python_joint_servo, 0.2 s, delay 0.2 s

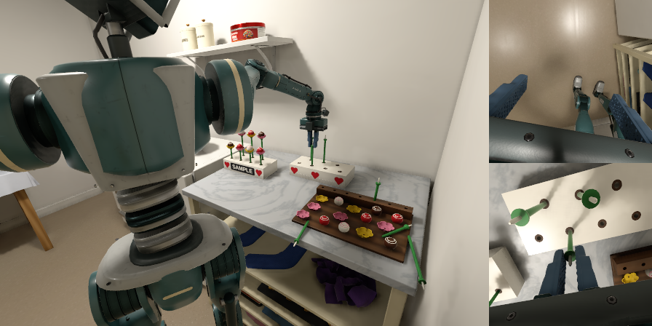R joints 102 31 114 71 -113 -66 -31, 298 -679 166, -1 0 -100, -89 -46 1, 14. L joints 82 58 -74 97 -93 100 -142, 473 317 269, 0 0 -100, 0 -100 0, 110. Torso joints 489. Base. Camera -513 -33 508, 87 -32 -38, -38 -92 -8
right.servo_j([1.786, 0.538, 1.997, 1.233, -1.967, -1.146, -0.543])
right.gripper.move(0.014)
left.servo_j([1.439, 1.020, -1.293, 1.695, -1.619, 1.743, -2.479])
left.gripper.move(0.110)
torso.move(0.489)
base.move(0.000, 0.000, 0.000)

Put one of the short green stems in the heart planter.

right.servo_j([1.763, 0.545, 2.016, 1.224, -1.954, -1.132, -0.544])
right.gripper.move(0.008)
